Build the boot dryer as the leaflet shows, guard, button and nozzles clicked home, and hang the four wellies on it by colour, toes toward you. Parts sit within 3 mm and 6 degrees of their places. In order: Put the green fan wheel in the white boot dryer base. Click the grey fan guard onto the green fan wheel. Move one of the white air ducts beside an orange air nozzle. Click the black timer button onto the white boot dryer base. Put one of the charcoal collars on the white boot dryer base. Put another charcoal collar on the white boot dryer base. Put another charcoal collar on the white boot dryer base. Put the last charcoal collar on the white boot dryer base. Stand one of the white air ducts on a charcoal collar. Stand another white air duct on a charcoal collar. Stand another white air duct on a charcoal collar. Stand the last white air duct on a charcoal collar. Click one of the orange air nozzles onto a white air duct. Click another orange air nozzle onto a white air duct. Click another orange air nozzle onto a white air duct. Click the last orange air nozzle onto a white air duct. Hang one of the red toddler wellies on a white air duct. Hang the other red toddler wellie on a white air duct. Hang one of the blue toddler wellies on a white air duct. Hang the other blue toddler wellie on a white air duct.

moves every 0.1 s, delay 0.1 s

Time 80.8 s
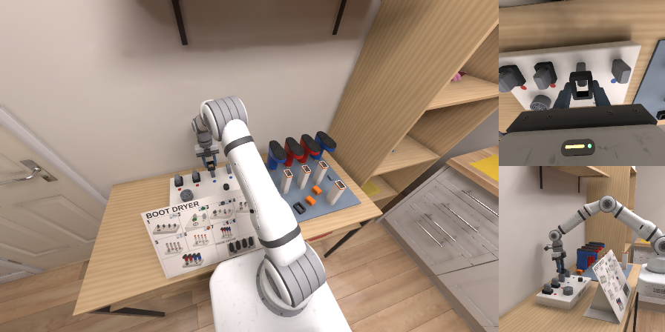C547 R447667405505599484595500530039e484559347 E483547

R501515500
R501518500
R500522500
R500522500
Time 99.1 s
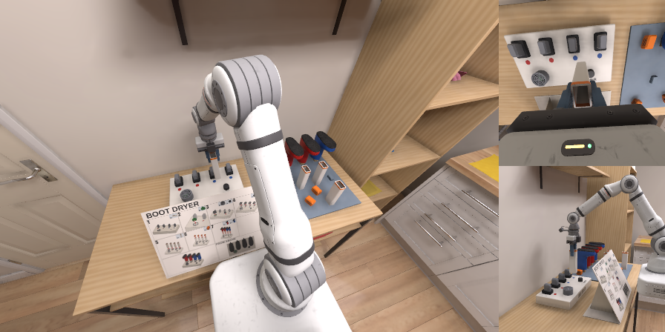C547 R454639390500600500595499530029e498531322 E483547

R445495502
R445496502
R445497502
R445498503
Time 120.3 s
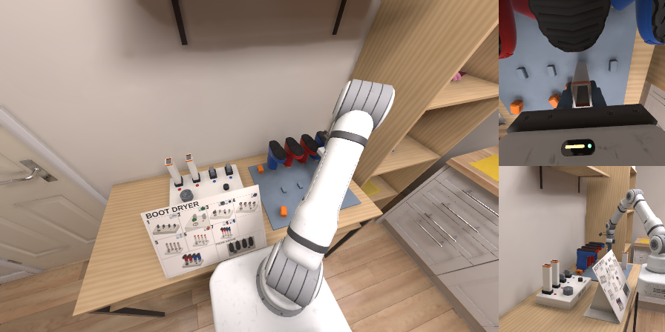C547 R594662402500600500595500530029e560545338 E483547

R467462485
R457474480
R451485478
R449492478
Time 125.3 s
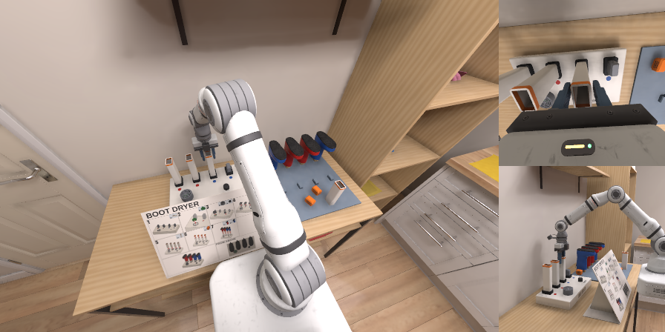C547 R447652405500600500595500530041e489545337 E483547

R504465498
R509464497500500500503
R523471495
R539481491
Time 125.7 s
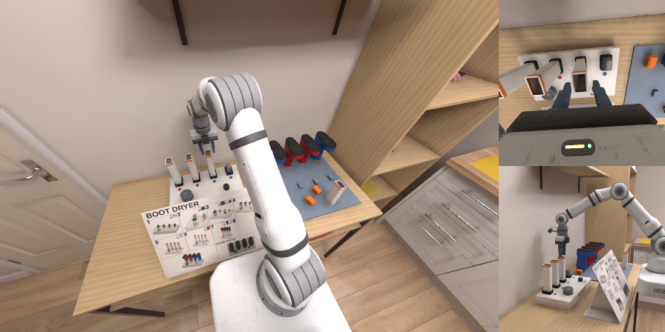C547 R449639405500600501595500530044e492540332 E483547

R549491488
R553497488
R553501488
R553503488
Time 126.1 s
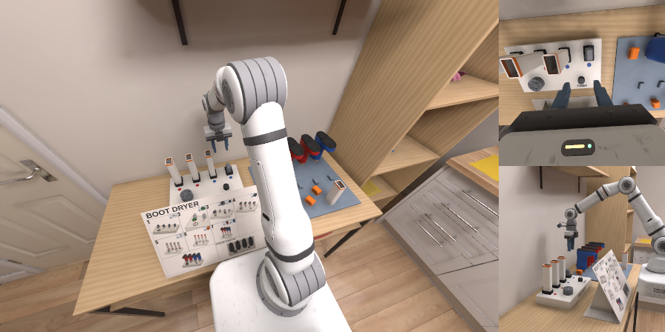C547 R468634401499600501595500530044e502531326 E483547

R553503488
R553503488
R553503488
R553503487
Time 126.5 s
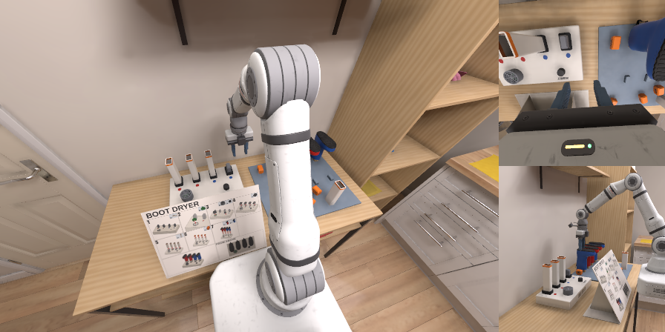C547 R490636396499600500595501530044e513526320 E483547

R553503487
R552503488
R552503488
R553503488
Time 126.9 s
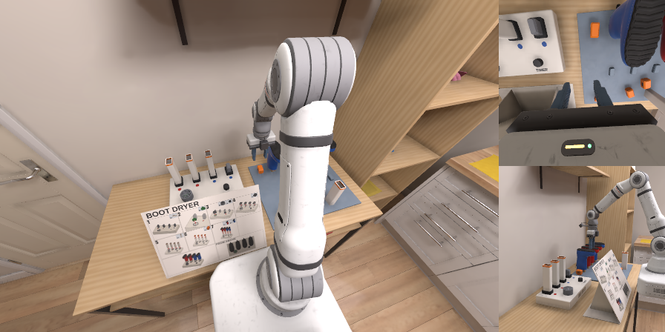C547 R513637391499600501595501530044e521523315 E483547

R553503488
R553503488
R553503488
R553503488
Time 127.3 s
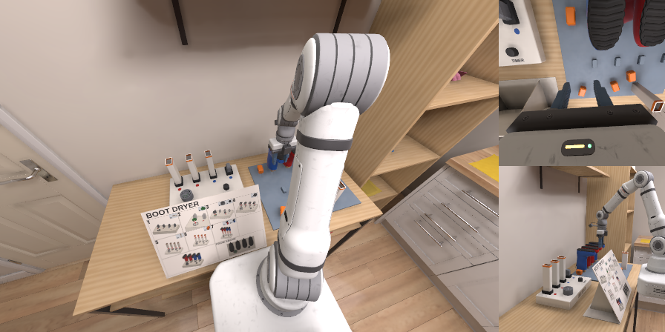C547 R536638386499600500595501530044e529522312 E483547

R553503488
R553503488
R553503488
R553503488
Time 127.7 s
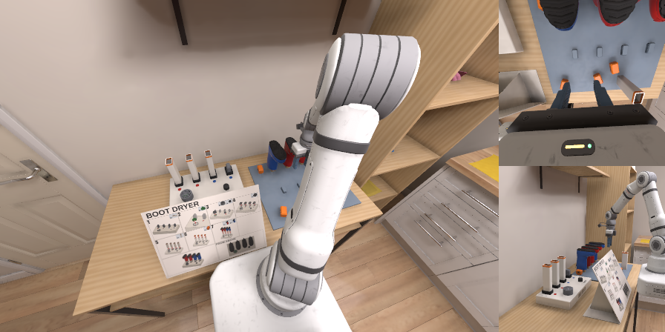C547 R558640380499600500595501530044e537522311 E483547

R553504488
R552504488
R552506489
R551511489
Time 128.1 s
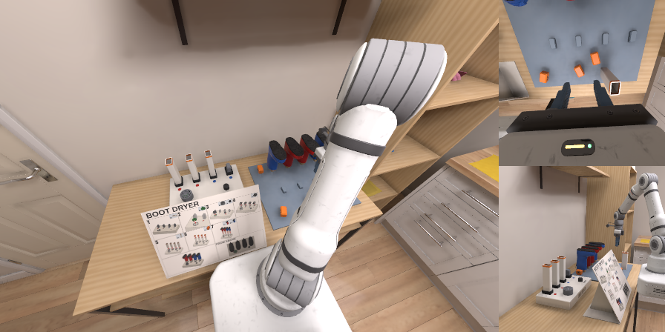C547 R581641375499600500595501530044e546524312 E483547

R548519489
R542525490
R527526494
R513523498
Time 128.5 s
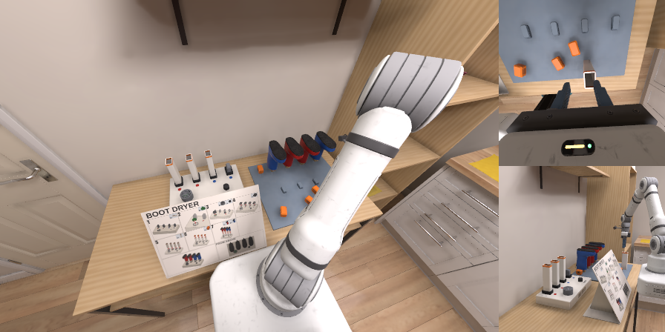C547 R601649371499600500595501530044e558529315 E483547

R503514500
R500505500
hold
hold
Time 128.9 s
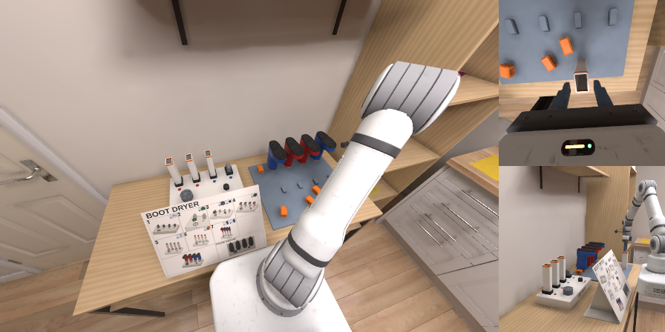C547 R605655370500600500595500530044e562532318 E483547

R500500500
hold
R500504500
R500512500500501500500
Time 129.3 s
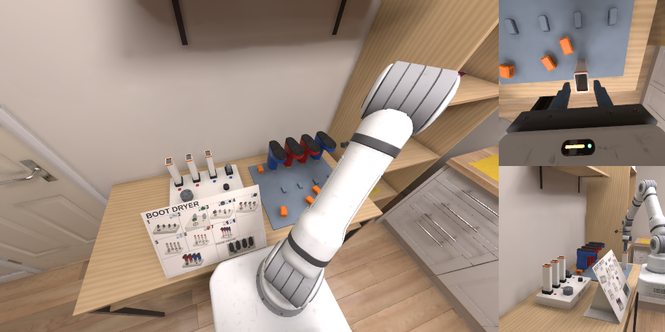C547 R605655370500600500595500530044e562532318 E483547

R500518500
R500521500
R500520500
R499518499
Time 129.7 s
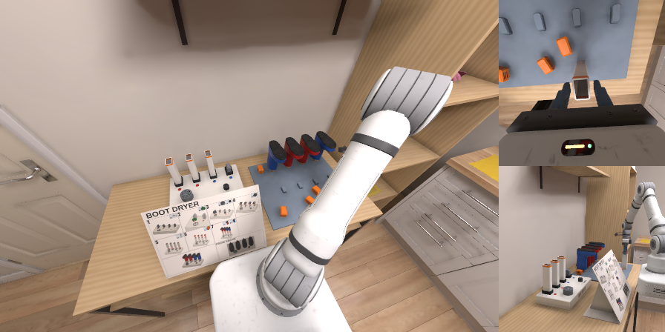C547 R605663370500600500596500529044e564535321 E483547

R500513500
R500506500
R500501500
hold
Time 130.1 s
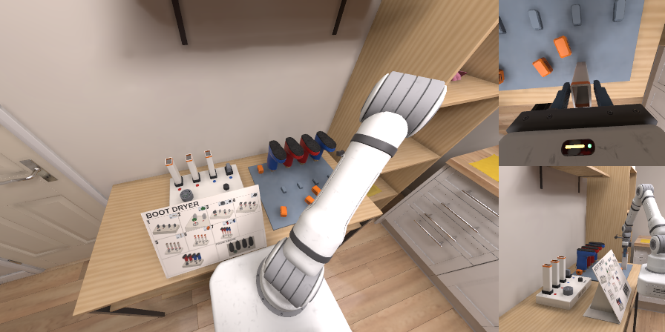C547 R605668370500600500596500529044e566537324 E483547

R500500500500500500480
R500500500
hold
hold
hold
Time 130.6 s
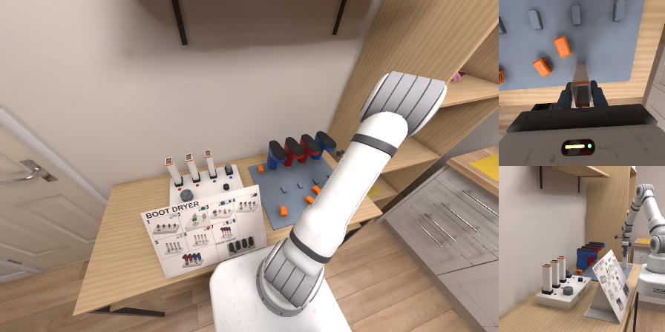C547 R605668370500600500596500529030e566537324 E483547

hold
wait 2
R500487500
R498473501
R490461503
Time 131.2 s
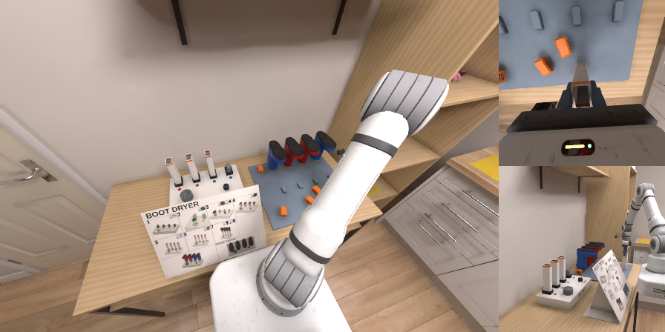C547 R604664370500600500596500529029e565537322 E483547

R479457506
R466463511
R455474514
R449484516
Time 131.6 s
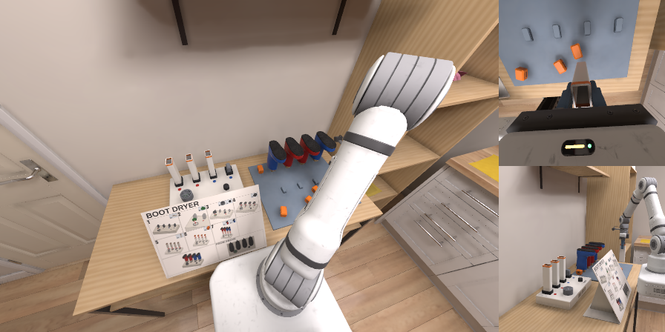C547 R594648374500600500596500529029e555528316 E483547

R447490517
R447493517
R447495518
R446497517
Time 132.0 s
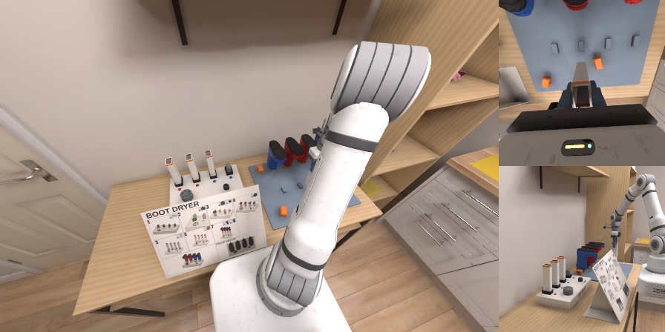C547 R571644380500600500596500529029e544525315 E483547

R446497517
R446496517
R446496518
R447496517
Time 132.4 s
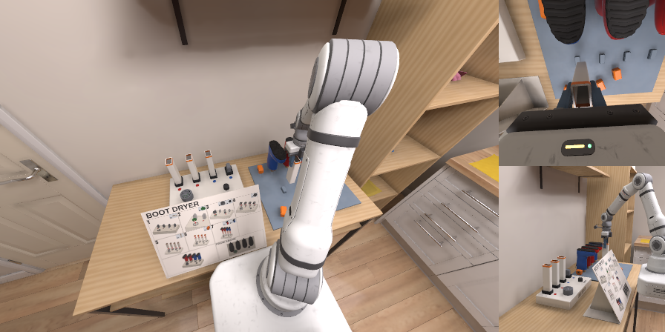C547 R548642388500600500596500529029e535524317 E483547

R447496517
R446496518
R446496517
R446496517
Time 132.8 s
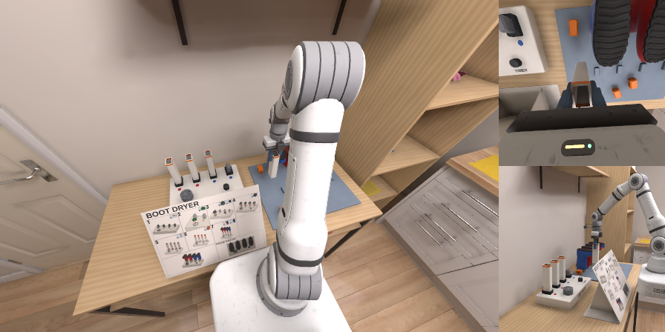C547 R525641395500600500596500529029e526525320 E483547

R447496517
R447497517
R446496518
R446496517
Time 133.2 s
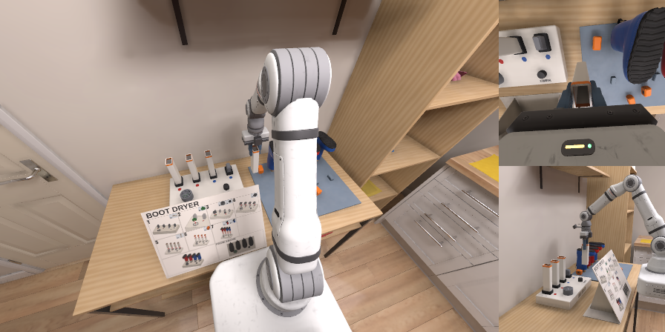C547 R502639402500600500596500529029e517528325 E483547

R447496517
R448496517
R449497516
R459501513
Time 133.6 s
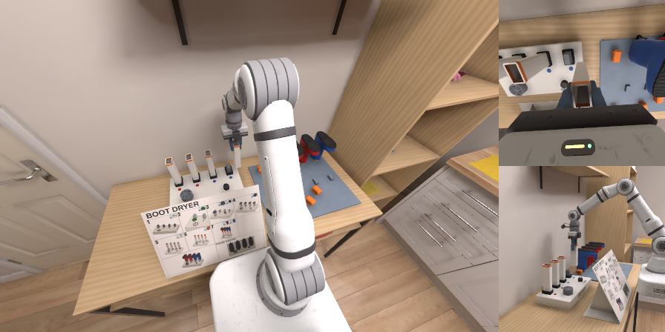C547 R479638409500600500596500529029e507533331 E483547

R472505509
R487504504
hold
hold
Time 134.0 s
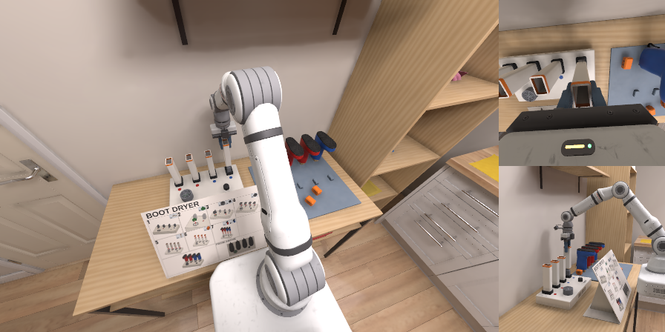C547 R469639412500600500596500529029e501538335 E483547

hold
R500506500
R500512500
R500515500
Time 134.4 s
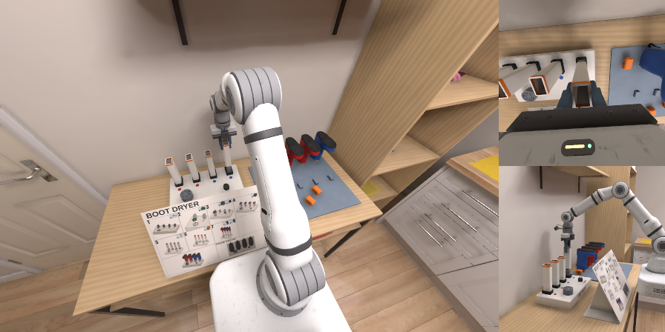C547 R469641412500600500596500529029e501538335 E483547

R500516500
R500518499
R500520500
R500516500
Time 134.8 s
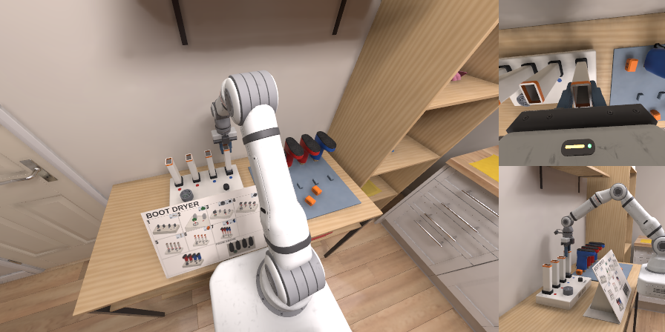C547 R469648412500600500596500529029e500541338 E483547

R500510500
hold
hold
hold
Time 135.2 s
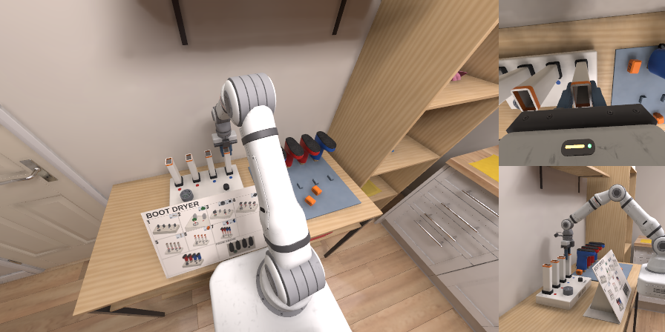C547 R469652412500600500596500529029e499543339 E483547

R500501500500500500512
hold
hold
hold
hold
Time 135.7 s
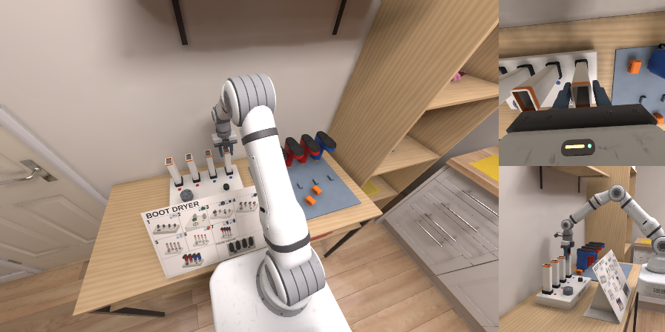C547 R469652412500600500596500529041e499543339 E483547

hold
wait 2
R501487500
R501475500
R503465498
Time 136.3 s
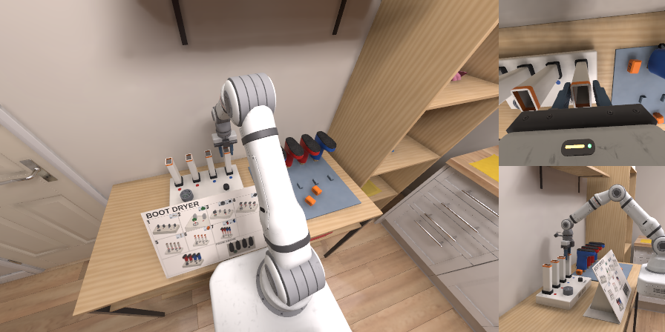C547 R469651412500600500596500529041e499542339 E483547

R506465495500499500503
R517475487500498500500
R529489479500497500500
R537503473500496500500
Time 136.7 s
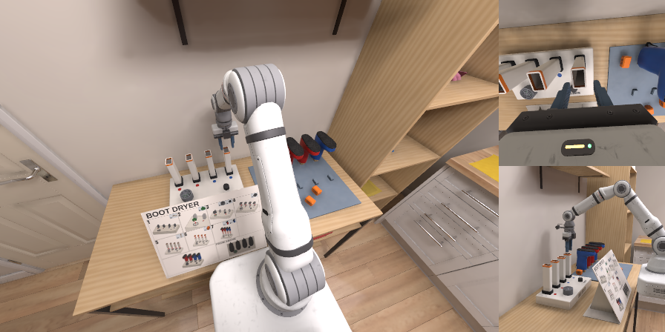C547 R472638410500600501595500531044e503536332 E483547

R540511470500496500500
R542516470499496500500
R543517471499496499500
R543517473500496499500
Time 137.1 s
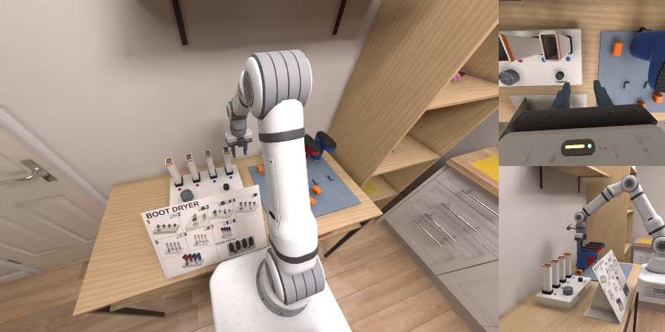C547 R489641398499600500593501536044e511529324 E483547

R543517474500496500500
R544517474500496500500
R545518476500495499500
R545518478500495499500
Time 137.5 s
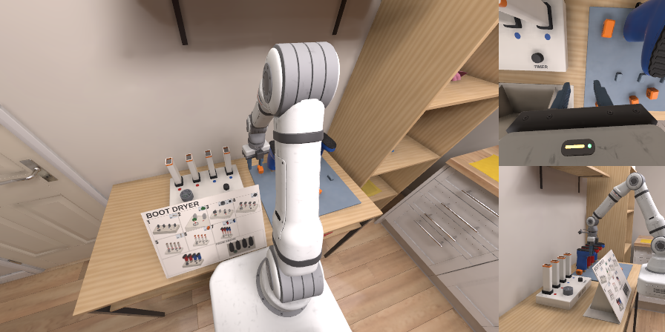C547 R508649387499600501591501542044e519525320 E483547

R545518479500495500500
R546518480500496500500
R547519482500496499500
R547519484500495499500
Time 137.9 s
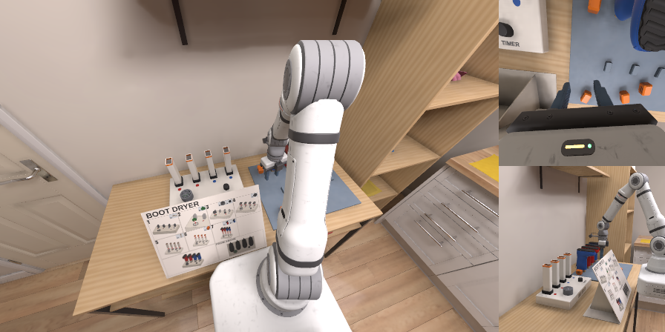C547 R527656378499600501588500548044e526525319 E483547

R548519486500495499500
R549519487500495499500
R549520489499495499500
R549520491499495500500
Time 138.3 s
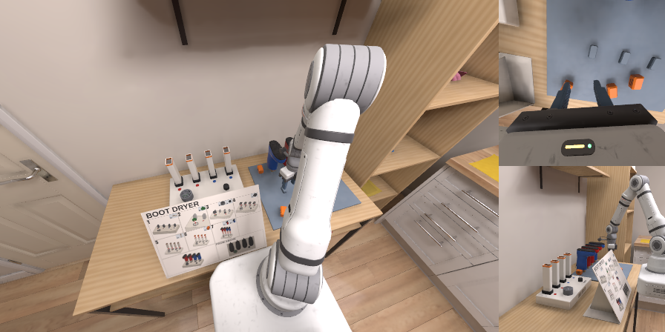C547 R548665371500600501584500554044e537527322 E483547

R549520493500495500500
R547523495500496499500
R542526496500496499500
R529526498500497499500
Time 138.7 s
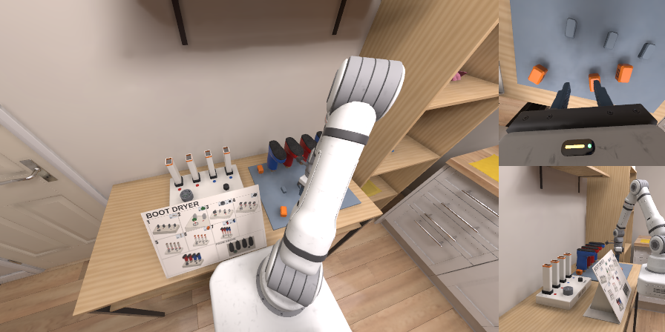C547 R568674368499600500580500560044e550533328 E483547

R516522499
R506512500
hold
R500500500
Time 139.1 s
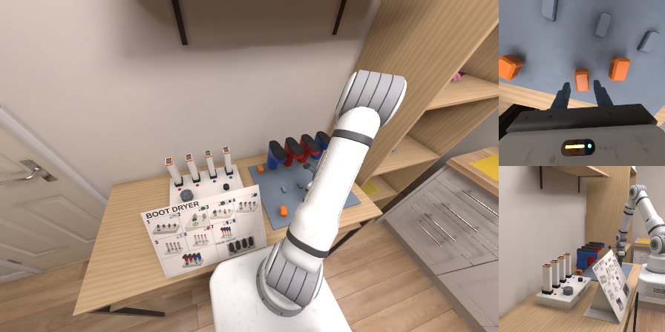C547 R577683367500600500578500562044e558539332 E483547

hold
R499501500
R500508500500499500500
R500516500
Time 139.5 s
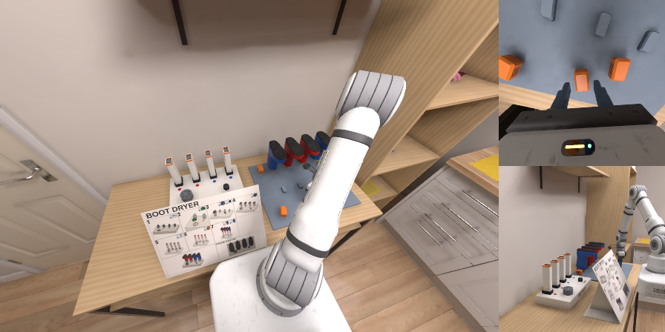C547 R577683367500600500578500562044e558540333 E483547

R500520500
R500519500
R500511500
hold
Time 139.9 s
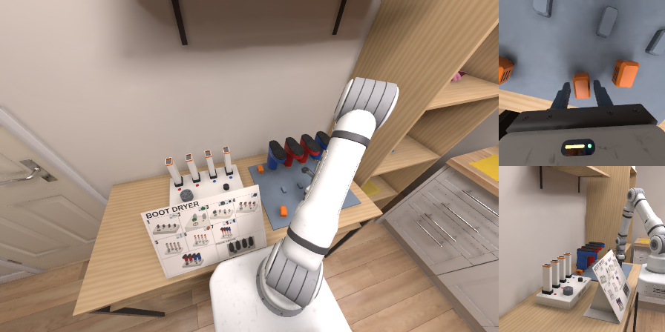C547 R577690367500600500578500563044e560545337 E483547

R500500499
R500500499500500500471
R500500500
hold
